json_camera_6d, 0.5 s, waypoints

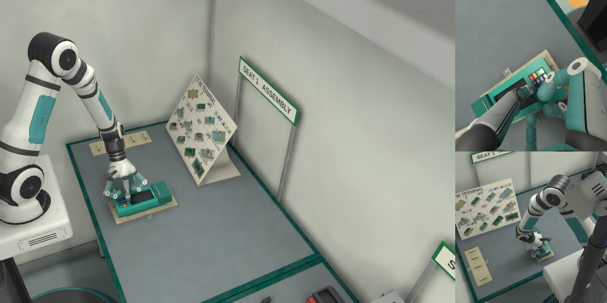R -367 170 1515, 16 95 25, -44 -16 88, 20, tips 0 0 146, 26 -8 108, 16 22 108, -16 22 108, -25 -8 108. Base. Camera 1182, 7 -77 -64
{"arm": {"position": [-0.367, 0.170, 1.515], "rotation": [-0.882, 0.253, -0.397, -0.442, -0.158, 0.883], "gripper": 0.020, "thumb": [0.000, 0.000, 0.146], "index": [0.026, -0.008, 0.108], "middle": [0.016, 0.022, 0.108], "ring": [-0.016, 0.022, 0.108], "little": [-0.025, -0.008, 0.108]}, "base": [0.000, 0.000, 0.000]}

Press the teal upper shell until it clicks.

{"arm": {"position": [-0.367, 0.187, 1.523], "rotation": [-0.883, 0.252, -0.396, -0.443, -0.167, 0.881], "gripper": 0.019, "thumb": [0.000, 0.000, 0.146], "index": [0.026, -0.009, 0.109], "middle": [0.016, 0.022, 0.108], "ring": [-0.016, 0.022, 0.108], "little": [-0.025, -0.008, 0.108]}, "base": [0.001, 0.000, 0.000]}
